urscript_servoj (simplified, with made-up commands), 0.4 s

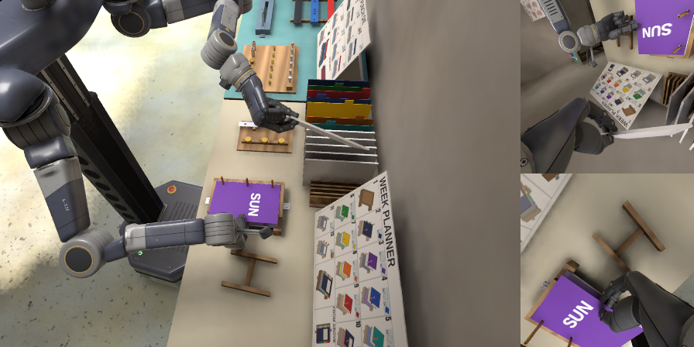R joints 49 51 -76 75 70 -87 100, 489 -155 69, -15 84 -52, 10 -51 -85, 7, tips 15 35 124, 24 57 125, 6 57 125, -10 43 56, -22 42 51. L joints 28 89 -84 103 40 -57 -32, 590 17 350, 92 21 -34, -9 94 33, 0, tips 11 -39 125, 26 -48 124, 8 -56 126, -11 -43 56, -22 -42 51. Torso joints 629. Base. Camera 694 -528 956, -19 52 -84, 96 28 -5
right: servoj([0.8478, 0.8850, -1.3209, 1.3124, 1.2192, -1.5158, 1.7498])
right: rq_move(237)
right: set_thumb([0.015, 0.035, 0.124])
right: set_index([0.024, 0.057, 0.125])
right: set_middle([0.006, 0.057, 0.125])
right: set_ring([-0.010, 0.043, 0.056])
right: set_little([-0.022, 0.042, 0.051])
left: servoj([0.4960, 1.5587, -1.4678, 1.8040, 0.6916, -1.0027, -0.5653])
left: rq_move(255)
left: set_thumb([0.011, -0.039, 0.125])
left: set_index([0.026, -0.048, 0.124])
left: set_middle([0.008, -0.056, 0.126])
left: set_ring([-0.011, -0.043, 0.056])
left: set_little([-0.022, -0.042, 0.051])
set_torso([0.629])
set_base([0.000, 0.000, 0.0000])

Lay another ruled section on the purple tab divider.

right: servoj([0.8759, 0.9422, -1.3110, 1.3077, 1.2358, -1.5551, 1.7429])
right: rq_move(182)
right: set_thumb([0.015, 0.026, 0.124])
right: set_index([0.024, 0.068, 0.125])
right: set_middle([0.006, 0.068, 0.125])
right: set_ring([-0.010, 0.042, 0.060])
right: set_little([-0.021, 0.039, 0.056])
left: servoj([0.4685, 1.6701, -1.5287, 1.9151, 0.7048, -1.1224, -0.6194])
left: rq_move(254)
left: set_thumb([0.021, -0.073, 0.109])
left: set_index([0.019, -0.036, 0.118])
left: set_middle([0.005, -0.042, 0.118])
left: set_little([-0.022, -0.042, 0.050])
set_torso([0.627])
set_base([0.000, 0.000, 0.0002])
